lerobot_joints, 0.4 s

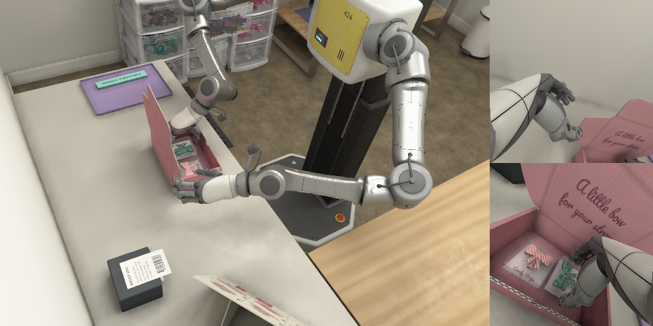R joints 66 36 -94 105 27 -74 106, 632 -44 47, 0 0 -100, 100 -8 0, 74, tips 11 5 134, 25 95 135, 7 96 135, -11 96 131. L joints 37 59 -52 101 29 -14 106, 728 200 207, 22 -85 -48, -97 -21 -8, 58, tips 13 -14 134, 25 -87 136, 7 -88 135, -11 -88 132. Torso joints 768. Base. Camera 1047 842 1095, -41 -52 -75, -86 50 11
{"right_j1.pos": 66.4, "right_j2.pos": 35.7, "right_j3.pos": -93.8, "right_j4.pos": 105.4, "right_j5.pos": 27.0, "right_j6.pos": -74.5, "right_j7.pos": 105.9, "right_grip.pos": 72, "right_thumb_x.pos": 11.1, "right_thumb_y.pos": 4.9, "right_thumb_z.pos": 134.0, "right_index_x.pos": 25.0, "right_index_y.pos": 95.3, "right_index_z.pos": 135.3, "right_middle_x.pos": 6.6, "right_middle_y.pos": 95.7, "right_middle_z.pos": 135.4, "right_ring_x.pos": -11.3, "right_ring_y.pos": 95.8, "right_ring_z.pos": 131.3, "left_j1.pos": 36.5, "left_j2.pos": 58.6, "left_j3.pos": -51.7, "left_j4.pos": 101.2, "left_j5.pos": 29.0, "left_j6.pos": -14.2, "left_j7.pos": 106.2, "left_grip.pos": 56, "left_thumb_x.pos": 12.5, "left_thumb_y.pos": -13.6, "left_thumb_z.pos": 134.0, "left_index_x.pos": 24.9, "left_index_y.pos": -87.1, "left_index_z.pos": 135.5, "left_middle_x.pos": 6.7, "left_middle_y.pos": -87.8, "left_middle_z.pos": 135.1, "left_ring_x.pos": -11.3, "left_ring_y.pos": -87.9, "left_ring_z.pos": 131.6, "t1.pos": 767.5, "forward.pos": 0.0, "left.pos": 0.0, "turn_left.pos": 0.0}

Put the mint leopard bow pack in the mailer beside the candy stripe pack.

{"right_j1.pos": 64.8, "right_j2.pos": 34.7, "right_j3.pos": -94.5, "right_j4.pos": 103.2, "right_j5.pos": 25.1, "right_j6.pos": -73.2, "right_j7.pos": 106.2, "right_grip.pos": 57, "right_thumb_x.pos": 9.1, "right_thumb_y.pos": 17.9, "right_thumb_z.pos": 134.0, "right_index_x.pos": 24.7, "right_index_y.pos": 88.7, "right_index_z.pos": 135.4, "right_middle_x.pos": 6.4, "right_middle_y.pos": 91.0, "right_middle_z.pos": 134.9, "right_ring_x.pos": -11.4, "right_ring_y.pos": 94.3, "right_ring_z.pos": 131.3, "left_j1.pos": 36.5, "left_j2.pos": 58.6, "left_j3.pos": -51.7, "left_j4.pos": 101.2, "left_j5.pos": 29.0, "left_j6.pos": -14.2, "left_j7.pos": 106.1, "left_grip.pos": 55, "left_thumb_x.pos": 12.9, "left_thumb_y.pos": -14.3, "left_thumb_z.pos": 134.0, "left_index_x.pos": 25.1, "left_index_y.pos": -86.5, "left_index_z.pos": 135.5, "left_middle_x.pos": 6.6, "left_middle_y.pos": -87.2, "left_middle_z.pos": 135.2, "left_ring_x.pos": -11.2, "left_ring_y.pos": -87.7, "left_ring_z.pos": 131.7, "t1.pos": 767.6, "forward.pos": -0.1, "left.pos": 0.1, "turn_left.pos": 0.0}
